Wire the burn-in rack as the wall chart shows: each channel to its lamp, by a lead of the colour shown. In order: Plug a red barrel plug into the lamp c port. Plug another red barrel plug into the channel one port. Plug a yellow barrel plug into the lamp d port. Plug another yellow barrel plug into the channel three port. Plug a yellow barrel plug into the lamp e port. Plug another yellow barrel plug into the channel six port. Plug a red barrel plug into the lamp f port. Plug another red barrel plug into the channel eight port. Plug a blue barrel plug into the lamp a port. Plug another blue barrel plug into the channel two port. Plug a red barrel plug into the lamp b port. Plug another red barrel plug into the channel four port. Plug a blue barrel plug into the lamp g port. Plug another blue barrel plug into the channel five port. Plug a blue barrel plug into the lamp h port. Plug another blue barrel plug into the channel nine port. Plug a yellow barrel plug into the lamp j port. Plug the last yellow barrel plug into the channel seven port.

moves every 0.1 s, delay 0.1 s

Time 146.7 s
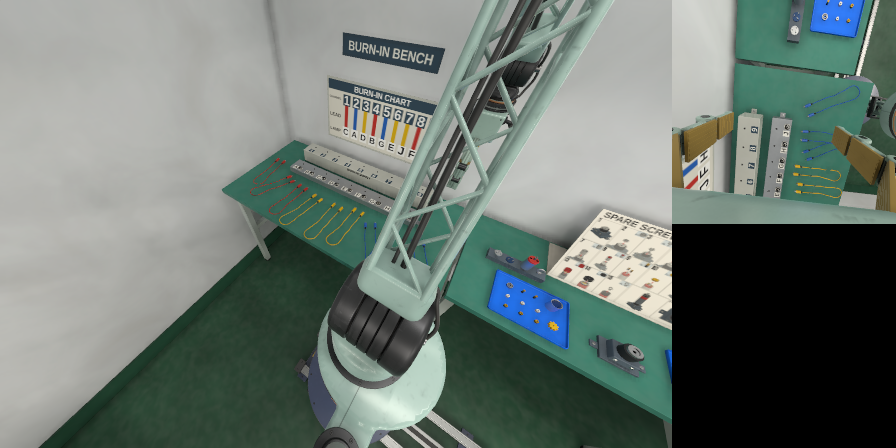C551 R612630415500600500444500417176e567459349

hold
B505500500
B517500500
B530500500
B536500501
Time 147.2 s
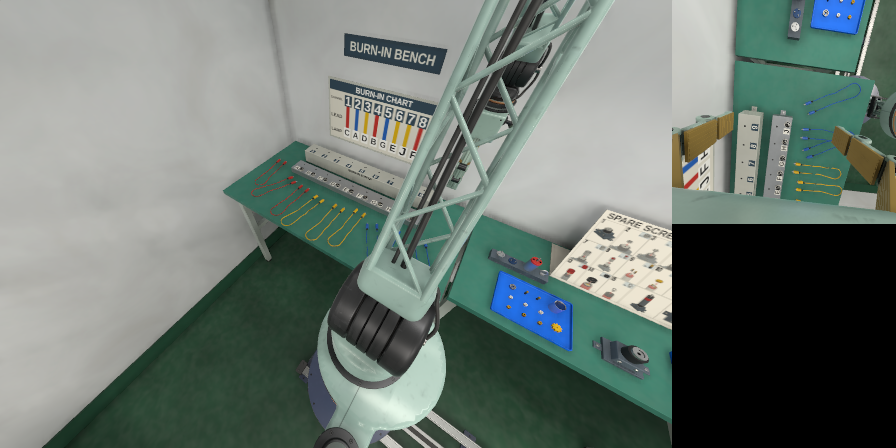C551 R612630415499600500443500418176e567459349

B531500501
B517500500
hold
hold
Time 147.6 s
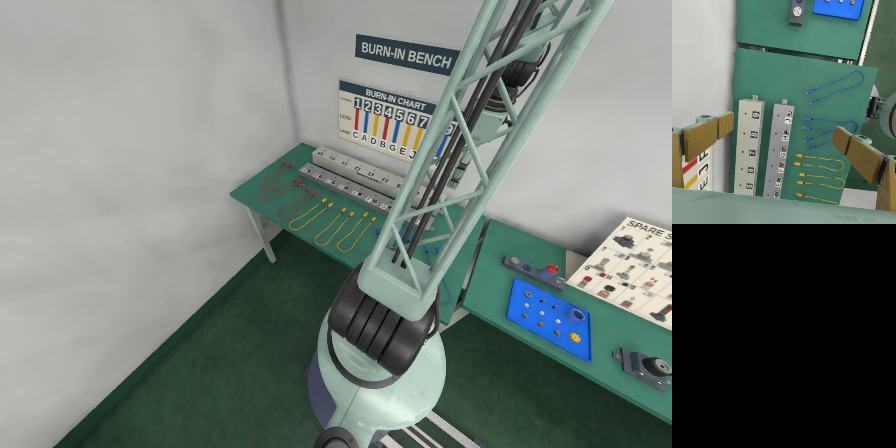C551 R612630415500600500443500418176e566459350

hold
hold
hold
R490503505500500500460
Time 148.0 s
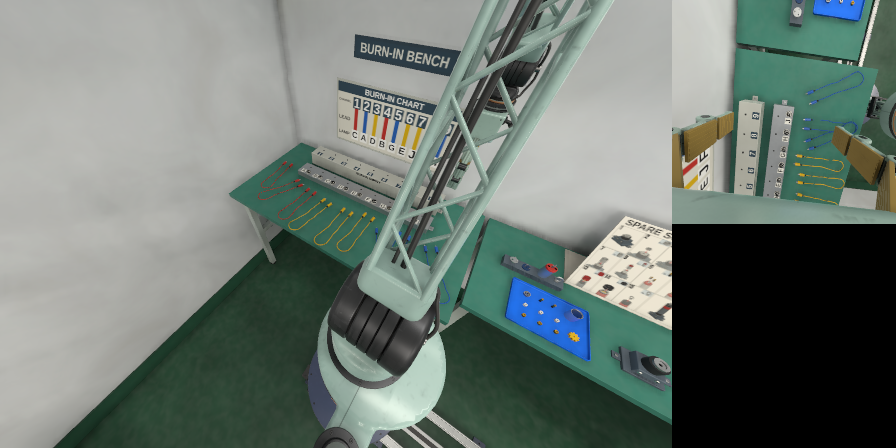C551 R612630415500600500444500417176e567459349

R479507510500499499460
R467511516499497498460
R459512520498494497460
R454513522497492495460
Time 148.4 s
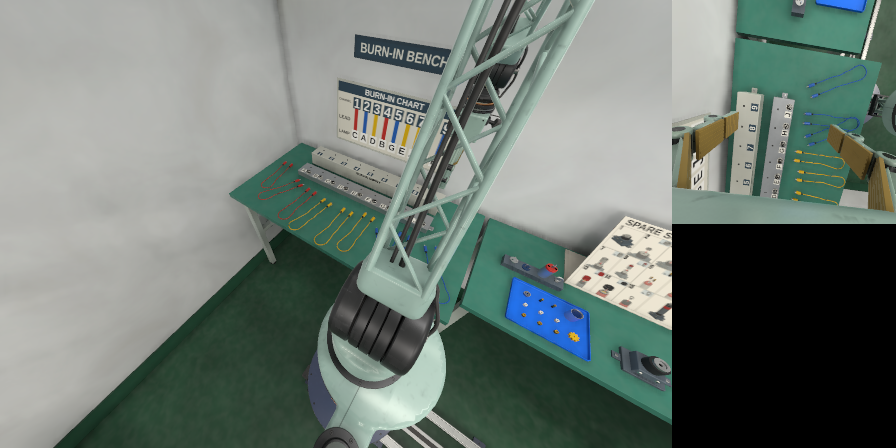C551 R599634421503600498447500415149e560460356

R452512522496490493460
R453511521496488493460
R454511521497486492460
R454512520497486492460
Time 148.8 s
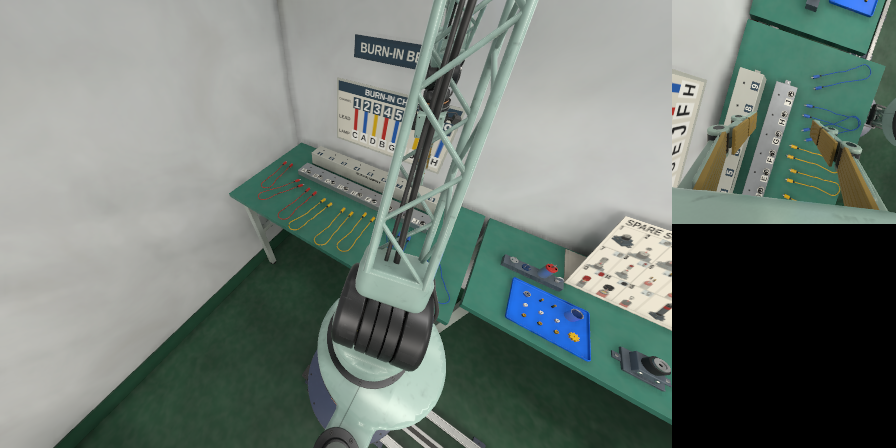C551 R579639431516599494463500407091e545463367

R452512520498486491460
R453512520498486491460
R452512519499486491463
R453513519499486491500
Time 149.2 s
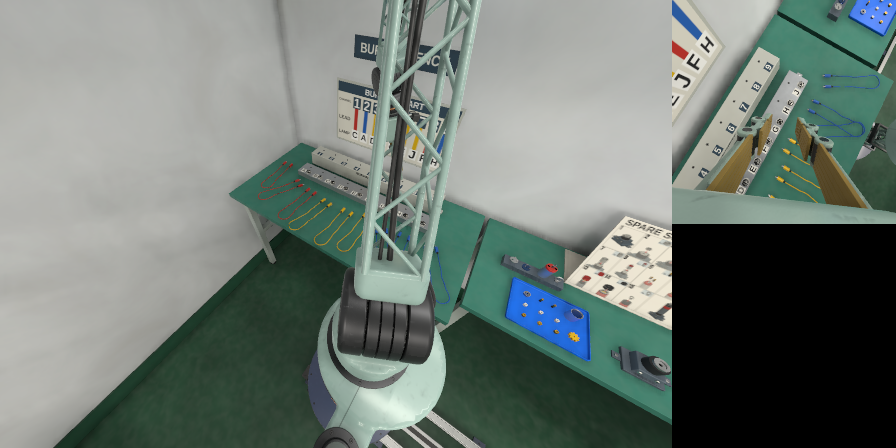C551 R556646440533594495486500401027e526467377

R453513518499486491500
R452513518500486491500
R453513518501486491500
R453514517502486491500
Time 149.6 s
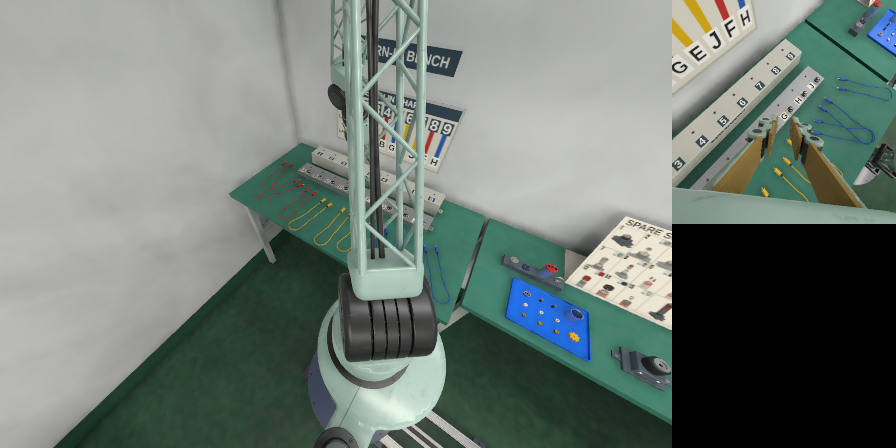C551 R537650447546589501505499400026e506474385

R452514517502485491500
R452515517502485491500
R453516517503486491500
R454516516504485491500
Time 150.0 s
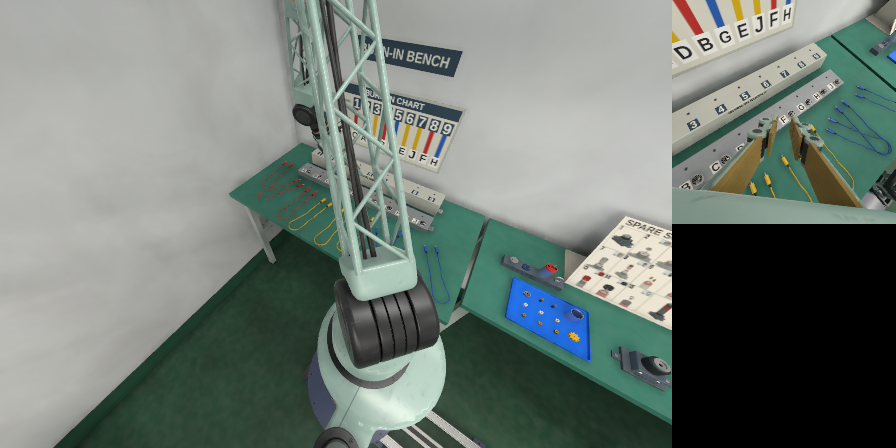C551 R517657455557581514526499403026e485483391

R453517516504485491500
R454517515505485491500
R456518516506484491500
R458518514506484491500
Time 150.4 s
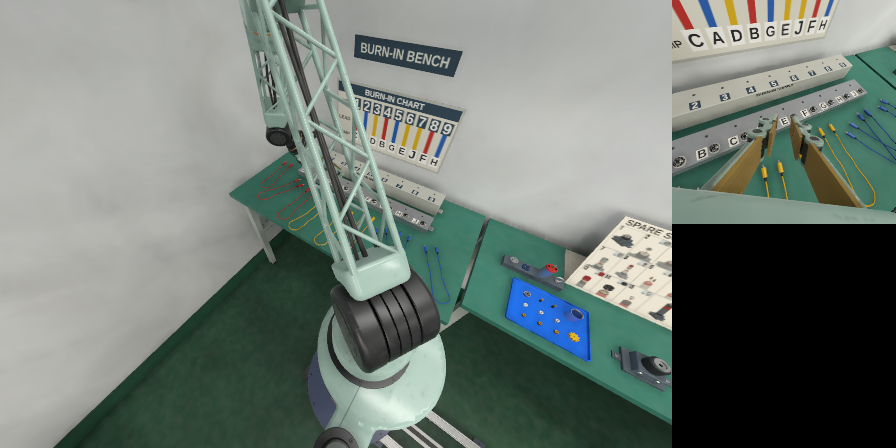C551 R497664462563571532546499411026e464495394

R460518513507484491500
R462519513507484492500
R463520513507484493500
R462522514508484493500
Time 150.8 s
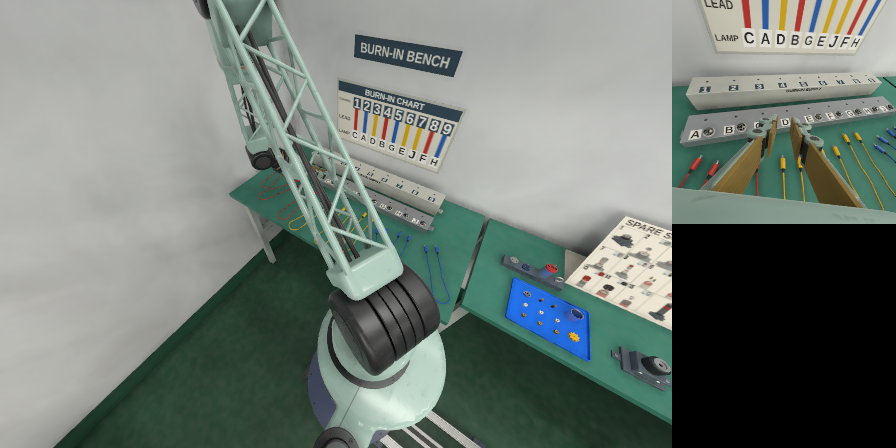C551 R479672468562560551565499424026e446509395

R460526514508485493500
R461530515508486494500
R465531515507489496500
R474529512504493498500
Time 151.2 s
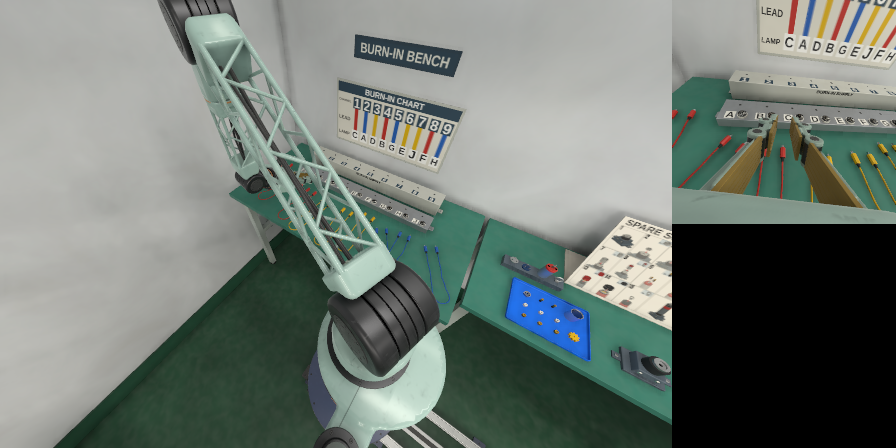C551 R462685474556548568577499437026e430528397

R484524507
R494517504
R499511502
R501505500
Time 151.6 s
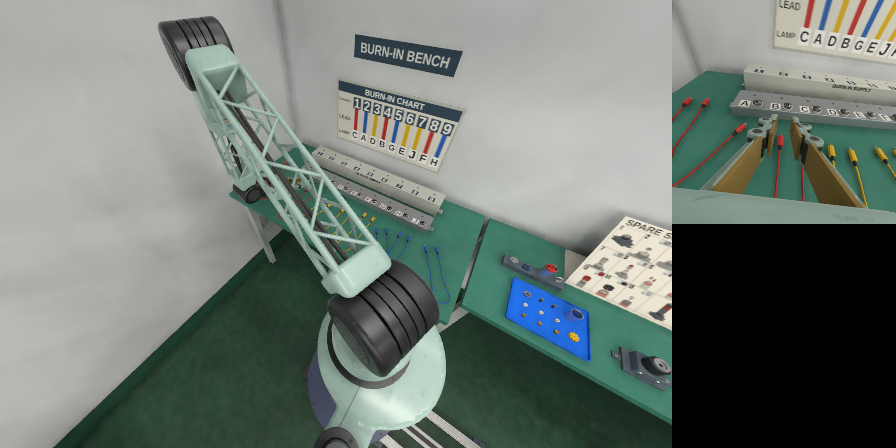C551 R457693476555547570579499438026e425538399

R501502500
hold
hold
hold
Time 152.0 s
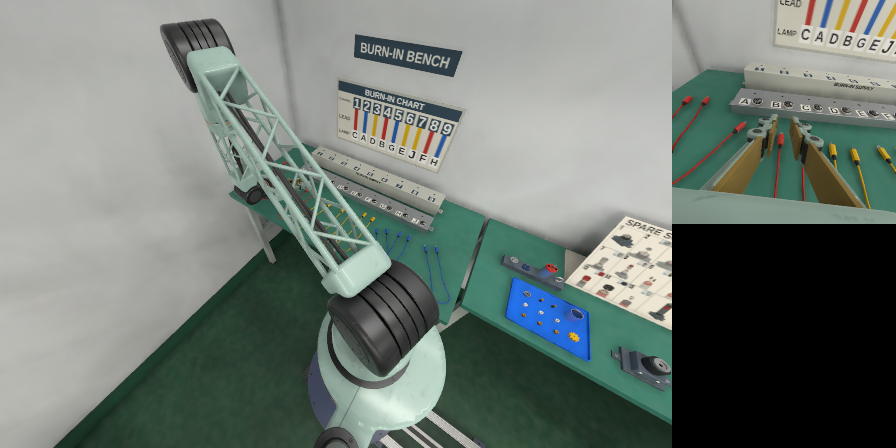C551 R458693476554547570579500439026e426538400

hold
R500508500
R499516501501500500500
R499520501
R500518500
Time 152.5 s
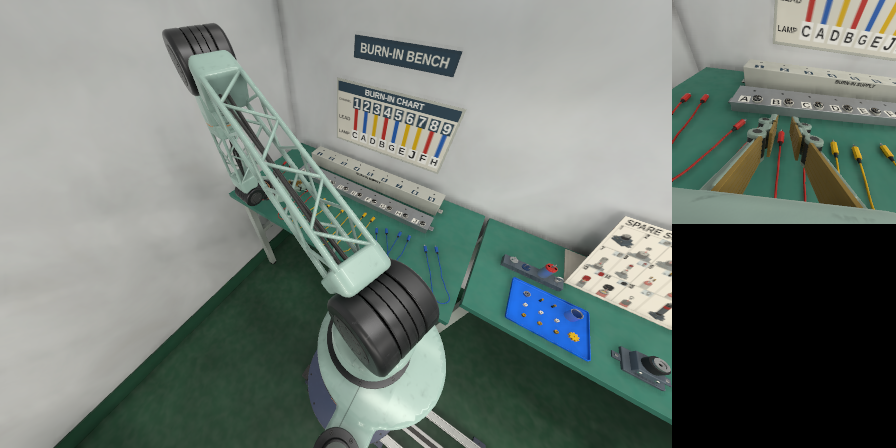C551 R457698476554547570579500439026e424543401

R500515500
R500511501500499500500
R500508500
R500505499
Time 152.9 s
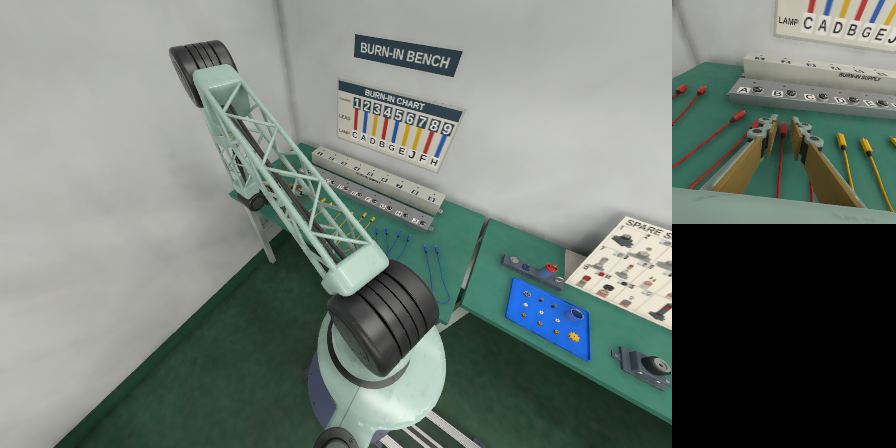C551 R457704476554546571579500439026e423549402

hold
R500500500
hold
hold
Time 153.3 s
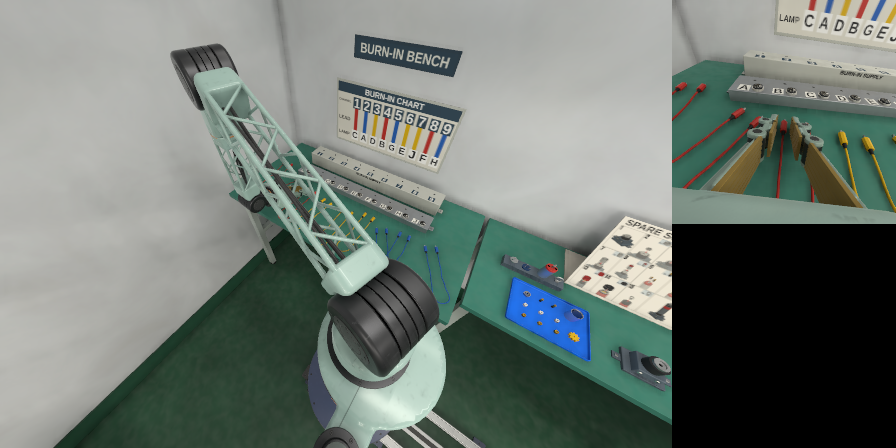C551 R457705476554546571580500439026e423549403

R500500500500500500474
hold
hold
hold
hold
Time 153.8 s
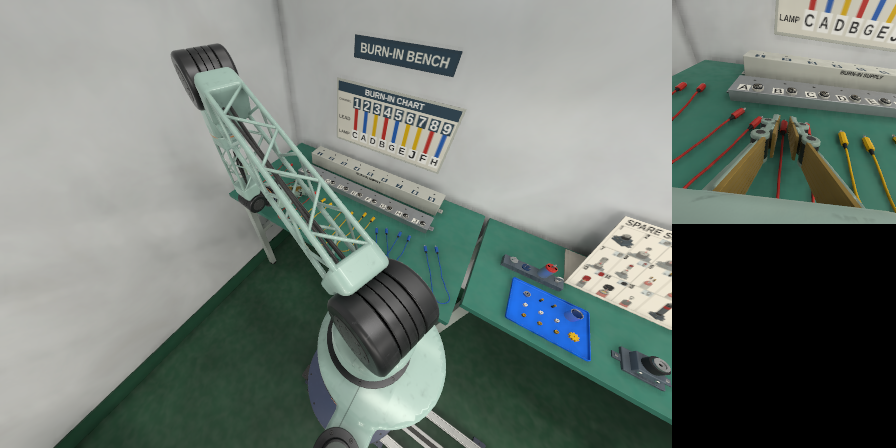C551 R457705476554546571580500439013e423549403

hold
R500498500
R501488500
R502477501498501501500
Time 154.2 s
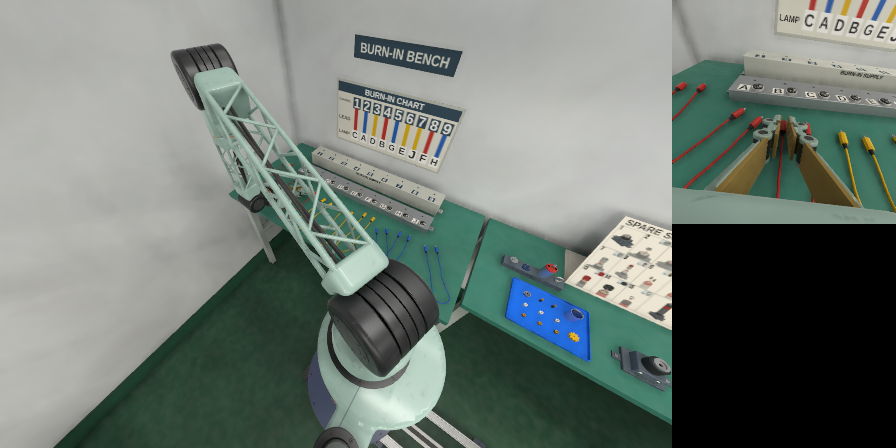C551 R458704476554546571580500439012e424547402

R506467504494504504500
R510462508491507507500
R512465509488509510500
R511472509487510512500
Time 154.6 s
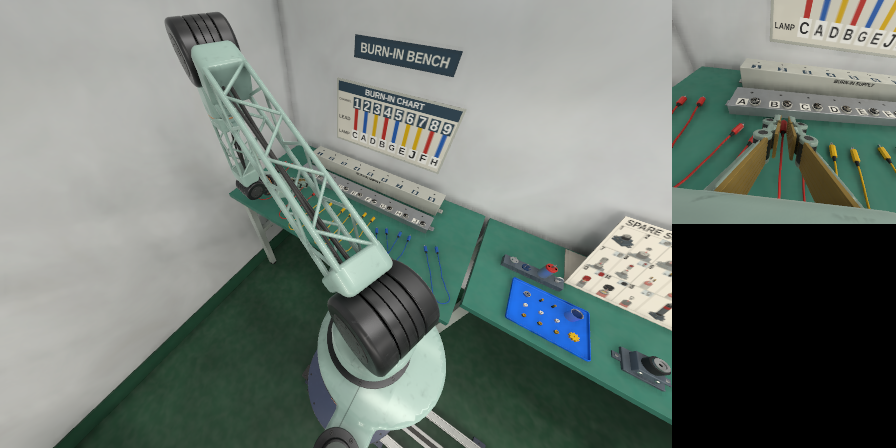C551 R460690478554555563576500435012e435526400

R511478510487510513500
R512481510487510513500
R513484511488509514500
R514486511489509514500
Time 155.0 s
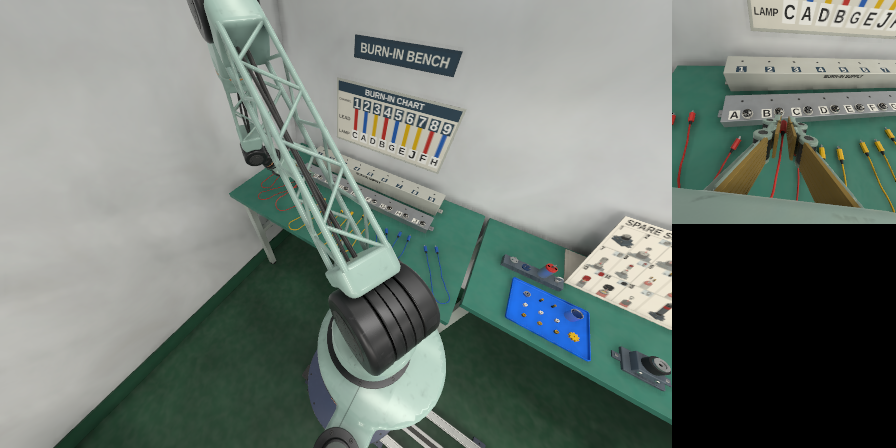C551 R466680482551574544565500424012e451511400

R514487511489509514500
R515489511489509515500
R516491511490509516500
R517492511491509516500
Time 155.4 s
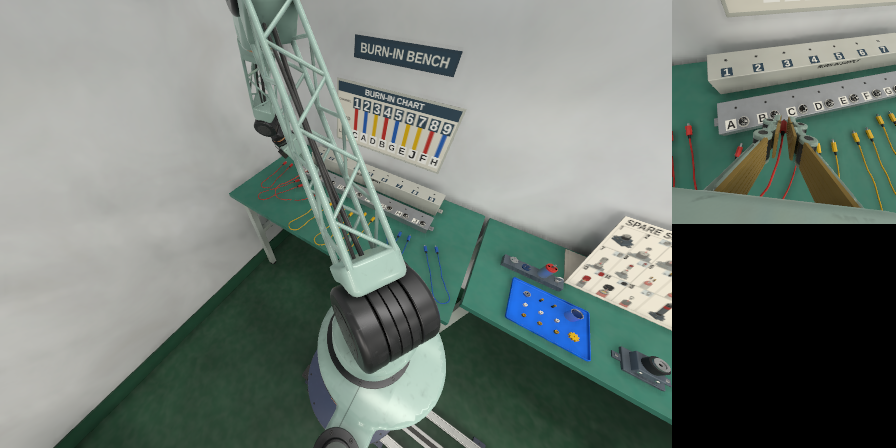C551 R472675487539589525554499416012e468504403

R518493511492509516500
R519495510492509516500
R519498509492509517500
R518499509493509517500
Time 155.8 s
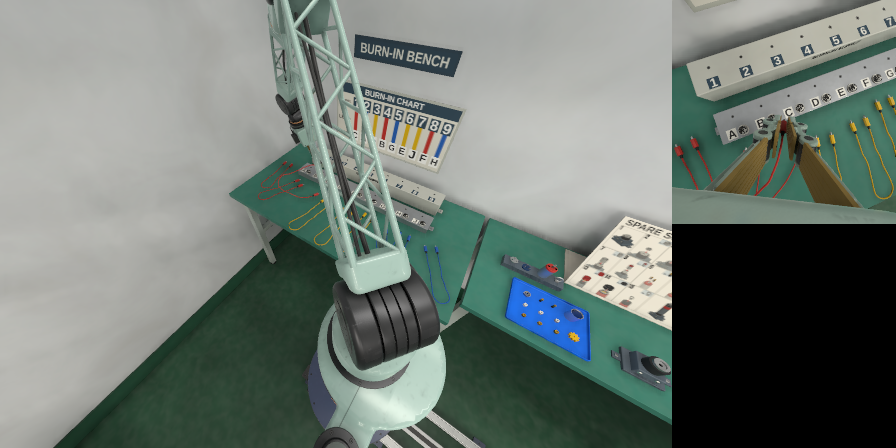C551 R480672491521597509542500409012e485502408

R519501509494509518500
R519502508494509518500
R519504508495509518500
R518505507495509518500
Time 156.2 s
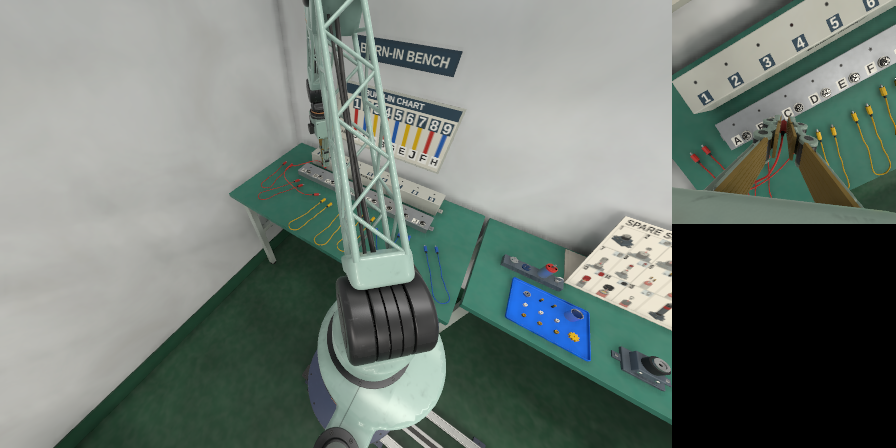C551 R488673494499600499530499405012e503505413

R519507507496509518500
R519510506497509518500
R518513505498509519500
R518516505498509519500
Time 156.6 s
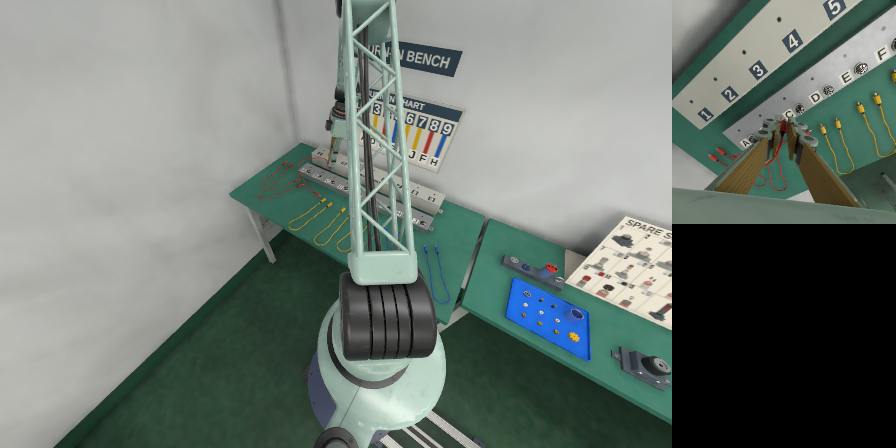C551 R497677497471596495515500401012e520512419

R517520505499508516500
R515523504500507512500
R510523502500504507500
R506521501500502503500
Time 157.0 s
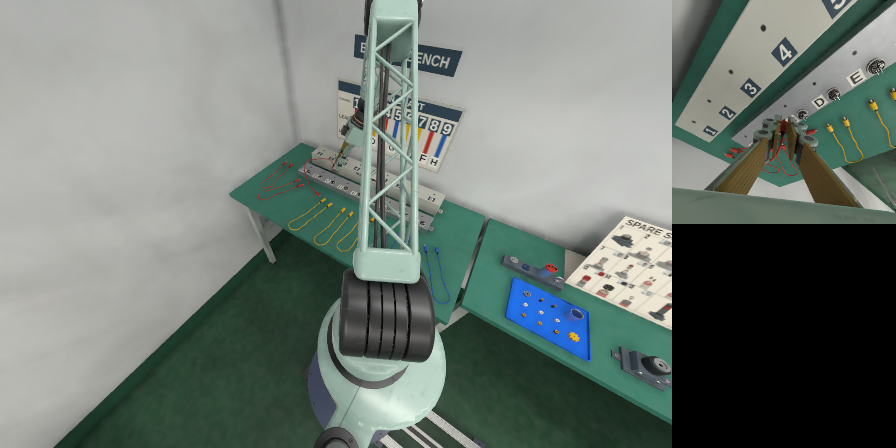C551 R502684499455589497506500400012e533522424

R501514501
R500509500
hold
hold
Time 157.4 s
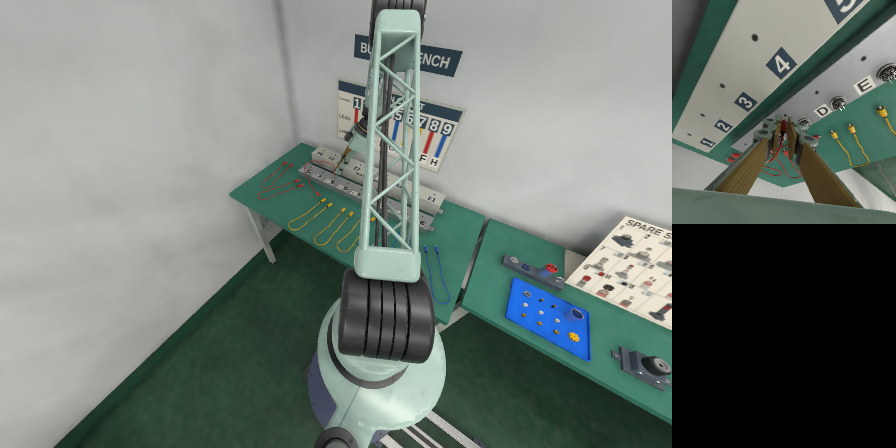C551 R503690499454589497505500400012e534525425

hold
hold
R500503499501500502500
R500506499502500504500
